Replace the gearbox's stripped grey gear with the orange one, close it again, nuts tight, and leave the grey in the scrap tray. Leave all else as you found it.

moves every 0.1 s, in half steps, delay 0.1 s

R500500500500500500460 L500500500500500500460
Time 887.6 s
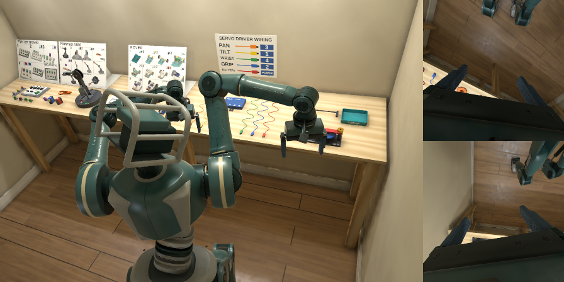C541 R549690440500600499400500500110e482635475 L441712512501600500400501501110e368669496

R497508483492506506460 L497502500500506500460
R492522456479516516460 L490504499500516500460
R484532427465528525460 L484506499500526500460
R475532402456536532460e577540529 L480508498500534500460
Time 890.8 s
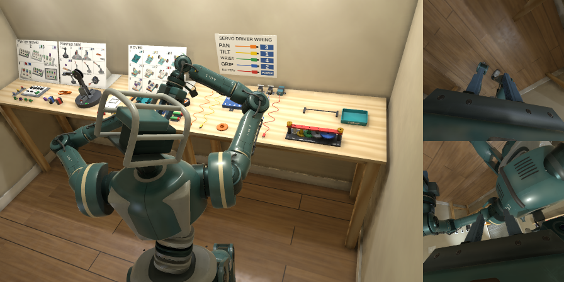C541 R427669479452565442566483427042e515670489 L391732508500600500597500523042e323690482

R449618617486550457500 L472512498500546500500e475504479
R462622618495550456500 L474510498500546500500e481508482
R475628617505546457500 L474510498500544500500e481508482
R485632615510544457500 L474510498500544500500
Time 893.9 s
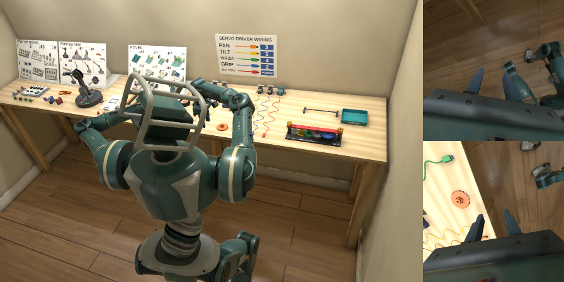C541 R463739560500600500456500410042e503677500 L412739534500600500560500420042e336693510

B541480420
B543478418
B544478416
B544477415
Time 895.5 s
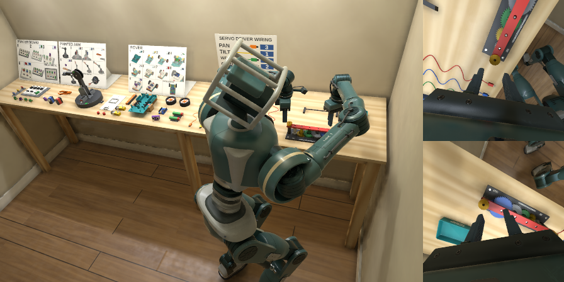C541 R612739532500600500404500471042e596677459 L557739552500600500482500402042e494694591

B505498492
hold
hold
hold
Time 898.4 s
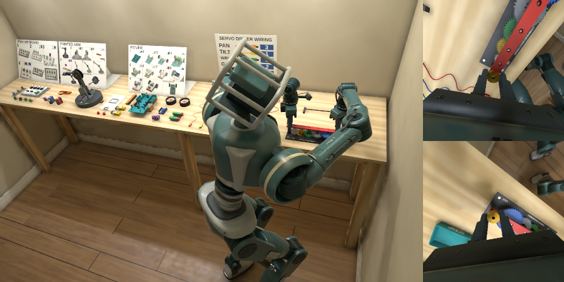C541 R615748531500600500411500453025e598682459 L560749552500600500497500400025e496698591

R501500501501436501500 L500500500500436500500
R501500501501414501500 L500500500500414500500
R501498501501398501500 L500500500501398499500e500498500
R500498500501390501500 L500498500501390499500
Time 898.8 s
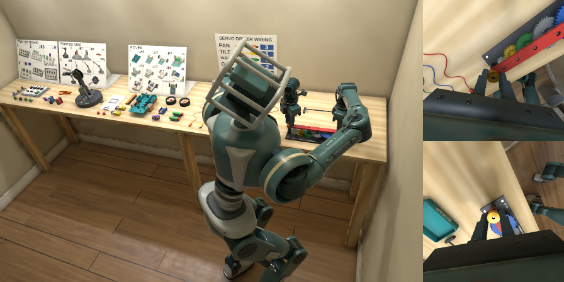C541 R615748531500600500442500418025e598683459 L560749553500600500543500410025e496698591

R500498500501388501500 L500498500500388500500
R500498500501388501500 L500500500500388500500
R500498500501388501500 L500500500500388500500
R500498500500388503500 L500500500500388500500e500498500
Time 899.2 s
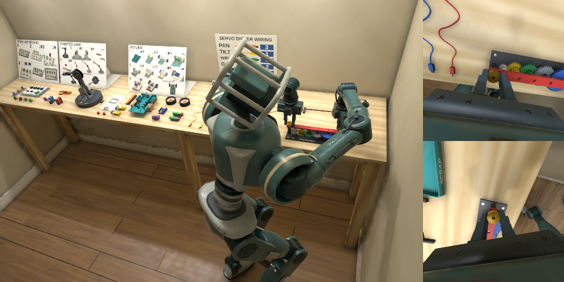C541 R615748531500600500518500402025e598684459 L560749553500600500595500468025e496699591

R500498500500390503500 L501498499500388500500
R500498500501390501500 L501498499500388500500
R500498500501388501500 L501498499501386501500
R500498500501388501500 L501498499501388501500
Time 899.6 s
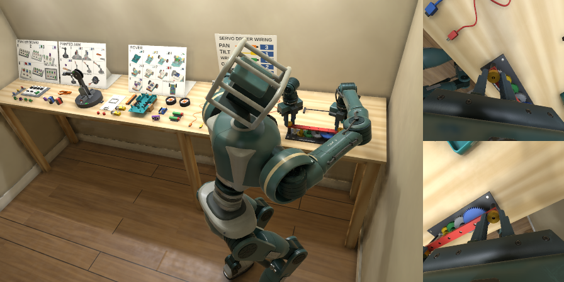C541 R615748531500600500583499444025e599686459 L560749553500600500589500546025e496699591

R500498500501388501500 L503500500500388500500e504498498
R500498500500390503500 L503500500501388499500
R500498500500390503500 L503498500501386499500
R500498500500388503500 L503498500501386499500
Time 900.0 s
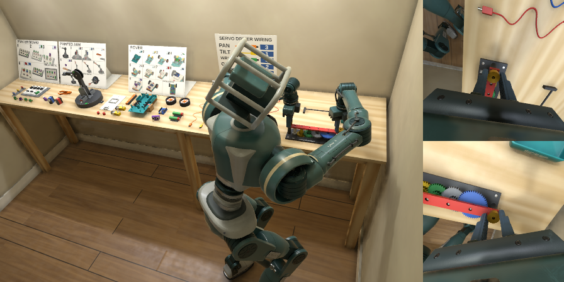C541 R615748531501600500598499521025e599687458 L560749553499600500528500596025e496699591

R500498500500388503500 L503498500501388499500
R500498500500388503500 L503498500501388499500
R501498501500390503500 L503498500501388499500e500500500
R501498501500390503500 L503498500503388500500
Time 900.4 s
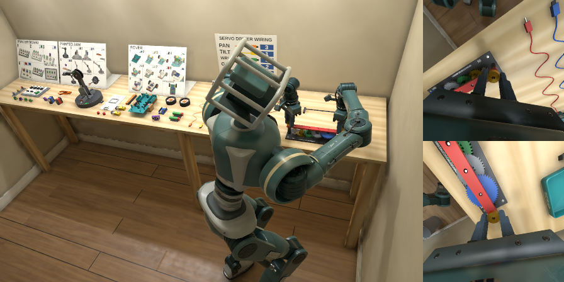C541 R615748531501600500553500585025e599687458 L560749552500600499450500586025e496701591

R501498501500390503500 L501498501503388500500
R501498501500388503500 L501498501501388499500
R501498501501388501500 L501498501501386499500e500498500
R501498501501388501500 L501498501503386500500
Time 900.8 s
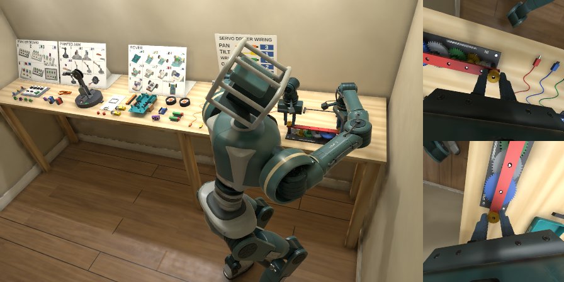C541 R615748531500600500477500597025e599688458 L560749552500600499403500524025e496701591

R501498501501388501500 L501500501503386500500
R501498501501390501500 L501498501501388499500
R501498501501396501500 L501498501501396499500
R501498501501434501500 L501498501500432500500
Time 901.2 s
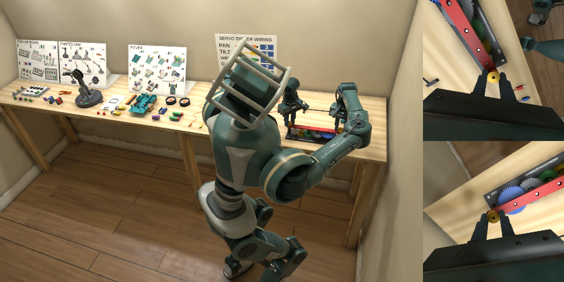C541 R615748531500600499414500552025e599689458 L560749552500600500416500446025e496702591

R501498501501474501500
hold
hold
R501498501501502499510 L501500501500502500510
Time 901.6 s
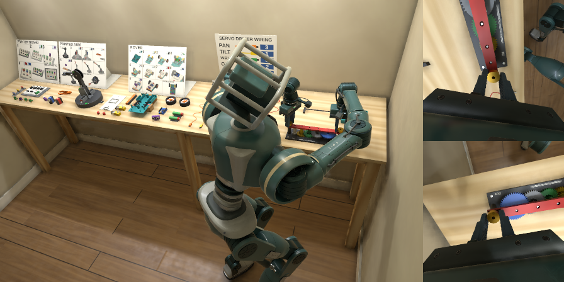C541 R615748531500600499406500533025e599689458 L560749552500600500428499430025e496703591

R501498501501512499508 L501500501500512500508
R500500500500550500500 L500500500500550500500e497490503
R500502500500590500500 L499500499500590500500
R500502500500610500500 L499500499500610500500
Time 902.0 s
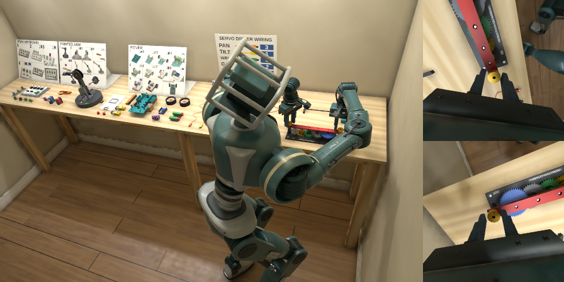C541 R615748531500600500416500554033e599689458 L560749553500600500414500448033e496702591

R500500500500612500500 L500500500500614500500
R500500500500614500500 L500500500500614500500
R499500499499614499500e499488501 L500500500500614500500
R499500499499614499500 L500500500500614500500
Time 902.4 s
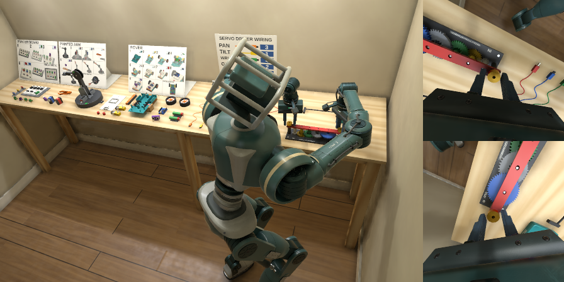C541 R615748531500600500481500598033e599689458 L560749552500600500404500527033e496701591

R499500501499614499500 L500500500499614501500e501490501
R500500500500614500500 L500500500500614503500
R500500500501614499500 L500500500500614500500
R500500500500614497500 L500500500500614500500
